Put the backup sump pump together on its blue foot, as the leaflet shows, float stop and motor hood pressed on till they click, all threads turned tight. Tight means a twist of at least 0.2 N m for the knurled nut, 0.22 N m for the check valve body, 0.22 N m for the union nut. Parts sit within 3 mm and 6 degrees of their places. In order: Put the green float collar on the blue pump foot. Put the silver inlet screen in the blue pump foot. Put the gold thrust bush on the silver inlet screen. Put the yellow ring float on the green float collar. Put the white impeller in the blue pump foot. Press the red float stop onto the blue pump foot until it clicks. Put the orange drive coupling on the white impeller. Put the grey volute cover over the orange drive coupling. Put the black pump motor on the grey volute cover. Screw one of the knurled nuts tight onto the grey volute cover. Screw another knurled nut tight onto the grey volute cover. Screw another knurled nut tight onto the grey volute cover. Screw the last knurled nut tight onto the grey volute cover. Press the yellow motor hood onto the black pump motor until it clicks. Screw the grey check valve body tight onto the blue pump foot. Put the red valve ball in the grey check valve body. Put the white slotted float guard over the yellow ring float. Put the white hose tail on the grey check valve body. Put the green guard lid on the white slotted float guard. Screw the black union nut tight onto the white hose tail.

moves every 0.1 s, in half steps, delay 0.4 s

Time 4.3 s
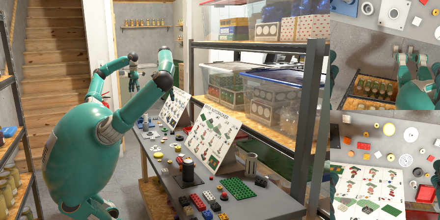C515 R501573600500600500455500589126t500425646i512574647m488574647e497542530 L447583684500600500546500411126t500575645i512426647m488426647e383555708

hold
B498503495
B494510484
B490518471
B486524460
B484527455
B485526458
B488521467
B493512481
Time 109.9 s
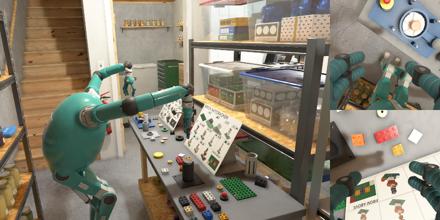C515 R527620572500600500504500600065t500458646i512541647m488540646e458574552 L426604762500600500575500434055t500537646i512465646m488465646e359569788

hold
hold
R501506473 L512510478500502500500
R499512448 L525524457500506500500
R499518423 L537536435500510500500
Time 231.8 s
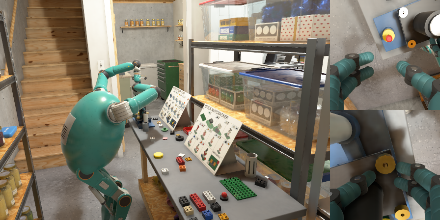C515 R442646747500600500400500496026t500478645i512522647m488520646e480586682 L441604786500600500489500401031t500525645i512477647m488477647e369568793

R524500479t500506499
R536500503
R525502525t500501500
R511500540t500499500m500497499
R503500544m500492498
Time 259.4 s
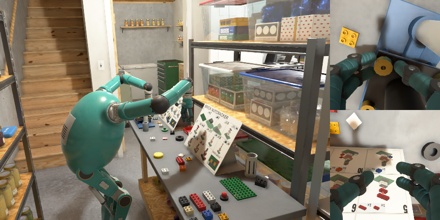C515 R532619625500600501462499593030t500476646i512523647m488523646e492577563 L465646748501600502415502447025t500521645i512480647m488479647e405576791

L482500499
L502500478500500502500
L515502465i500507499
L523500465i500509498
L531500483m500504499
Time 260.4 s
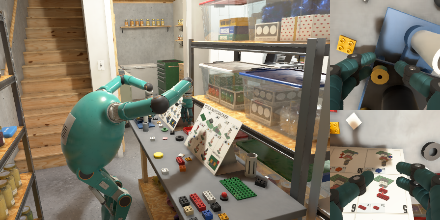C515 R532619625500600501462500593030t500476646i512523647m488523646e492577563 L467646745500600500415500447027t500522645i512481646m488476647e407577790

L470500519t500492499
L466500489t500493499
L483500469t500498500
L505500464t500501500
L517500459
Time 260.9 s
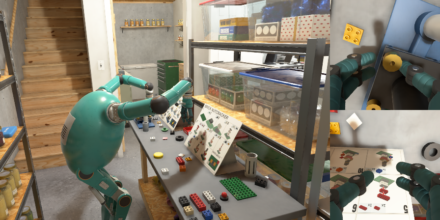C515 R532619624500600501462499593030t500476646i512523647m488523646e492577563 L466646753500600499415500447030t500526646i512480646m488479647e402577792

L521500464i500508499
L531500483
L535500507i500501500m500507498
L518500525e500500500
L495502536m500501500e477496509
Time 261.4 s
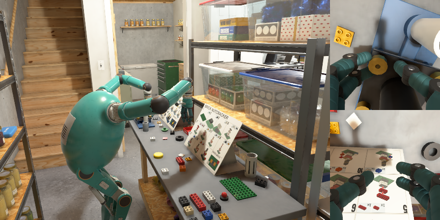C515 R532619625500600501462500593030t500476646i512523647m488523646e492577563 L464646747500600500415500447029t500521645i512476647m488476648e404577791

L480500538
L475502541
L470502519t500493498
L466500489t500494499
L483498469t500498500
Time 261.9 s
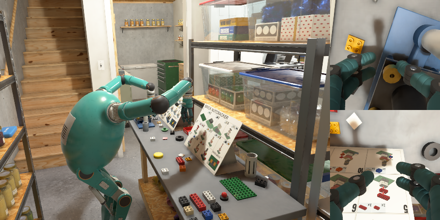C515 R532619624500600501462499593030t500476646i512523647m488523646e492576563 L469646748500600499415499447030t500526646i512480646m488480646e407577790

L505498464
L518502461t500501500i500506499
L523502465i500508498
L531500483t500501500i500506499e530496487
L535498507i500502499m500507498
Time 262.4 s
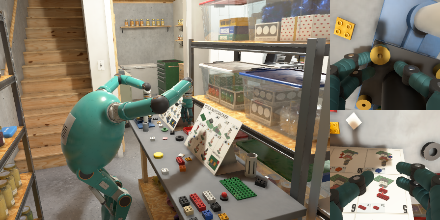C515 R532619625500600501462499593030t500476646i512523647m488523646e492576563 L462646751501600500415500447027t500521645i512474648m488479647e400577793

L518500525i500499500m500504499
L496500534m500501499
L480500538
L475502541m500499500
L470502519t500493498
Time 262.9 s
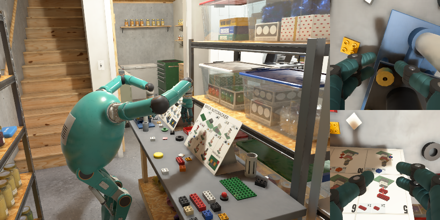C515 R532619624500600501462500593030t500476646i512523647m488523646e492577563 L469646746500600500415500447025t500522645i512480646m488478647e408577789

L465500491t500493498
L481500470t500498499
L505500464t500500501i500501500
L519502459i500506499e539496485
L523500465t500501501i500509499e539494483
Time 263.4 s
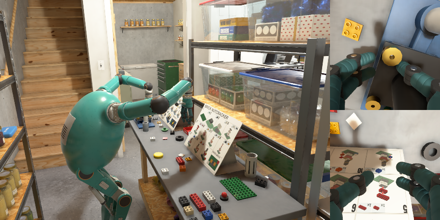C515 R532619625500600501462499593030t500476646i512523647m488523646e492577563 L464646753500600499415500447027t500523646i512479646m488479646e401578793

L531500483e533496486
L535500507i500501500m500507499
L518500525
L495500536m500502500
L480500538
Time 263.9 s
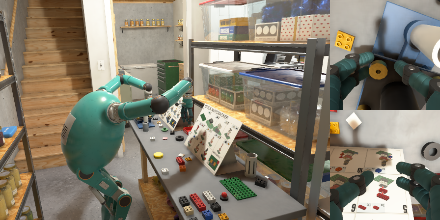C515 R532619625500600501462500593030t500476646i512523647m488523646e492577563 L465646746500600500415500447029t500522646i512478647m488473648e406577790

L475502541m500499500
L470502519t500493498
L466500489t500494498
L483498469t500498499
L505500464
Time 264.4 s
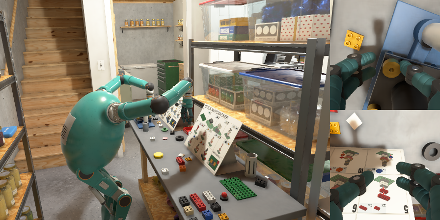C515 R532619624500600501462499593030t500476646i512523647m488523646e492577563 L467646750500600499415499447031t500528647i512480647m488480647e404577791

L518502461t500501500
L523500465i500508498
L531500483m500504499e530496487
L535500507i500501500m500507499
L518500525m500504499
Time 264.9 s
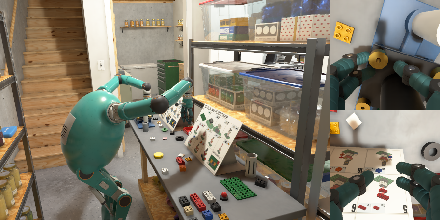C515 R532619625500600501462500593030t500476646i512523647m488523646e492577563 L463646749501600500415500447028t500521645i512473648m488479647e402577792

L496500534m500501500
L480500538
L475502541
L470502519t500493499
L465500491t500493499
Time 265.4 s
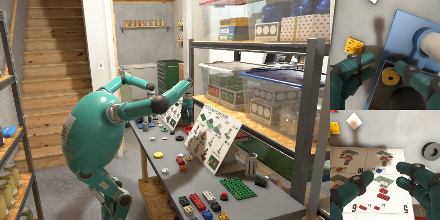C515 R532619624500600501462499593030t500476646i512523647m488523646e492577563 L470646747500600499415499447026t500522645i512479647m488480647e408577790

L481500470t500498500
L505500464
L519500459t500502500i500506498e539496485
L523500465i500508498e539494483
L531500483t500501500e533496486
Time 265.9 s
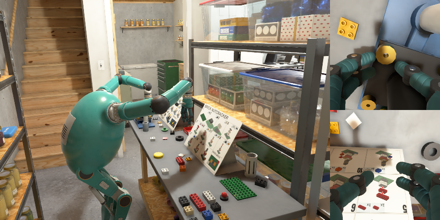C515 R532619625500600501462499593030t500476646i512523647m488523646e492577563 L462646752500600499415500447026t500521645i512478647m488479647e400578793

L536500505i500501500m500506498
L526500513m500504499
Lm500501500
hold
hold
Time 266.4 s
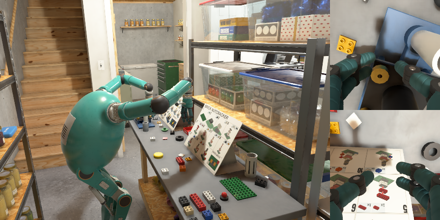C515 R532619625500600501462500593030t500476646i512523647m488523646e492577563 L467646745500600500415500447027t500522645i512480646m488476647e407577790

L492500515
L484500531
L478500540
L476502539t500495499
L471502515t500493499
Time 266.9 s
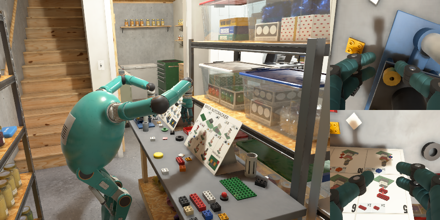C515 R532619625500600501462499593030t500476646i512523647m488523646e492577563 L470646747500600499415500447026t500522645i512480646m488479647e409577789

L466500487t500494499
L483500471t500499500
L507500465
L519502459
L523500465i500508498
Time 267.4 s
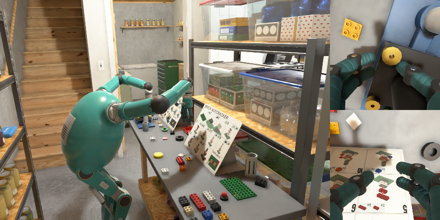C515 R532619625500600501462500593030t500476646i512523647m488523646e492577563 L464646753500600499415500447026t500523646i512480646m488479647e401577793

L531500485e533498486
L534500511i500501500m500507498e518500492
L515500529m500504499e498498500
L493500535m500501500e477498509
L480500538
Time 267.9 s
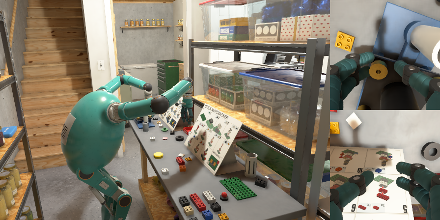C515 R532619625500600501462500593030t500476646i512523647m488523646e492577563 L465646745500600500415500447029t500522646i512478647m488474648e406577791

L476502539
L469502517t500493498
L466500487t500494498
L485498469t500498499
L507500463
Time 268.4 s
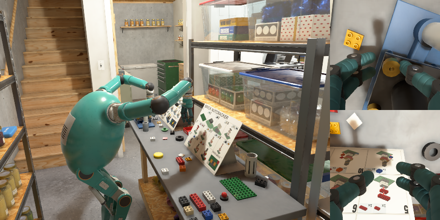C515 R532619624500600501462499593030t500476646i512523647m488523646e492577563 L467646751500600499415499447031t500528647i512479647m488479647e404577791

L519502459t500501501
L523500465i500508498
L531498485
L534500511i500501500m500507498
L515500529m500504499
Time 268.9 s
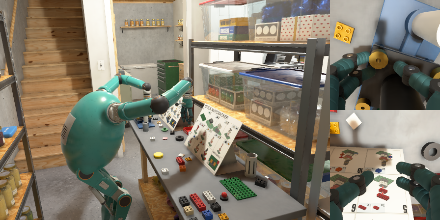C515 R532619625500600501462500593030t500476646i512523647m488523646e492577563 L463646749501600500415500447028t500521645i512473648m488479647e402577792

L493500535m500501500e477496509
L480500538
L476502539t500495498m500499500
L469502517t500493498
L466500487t500494498
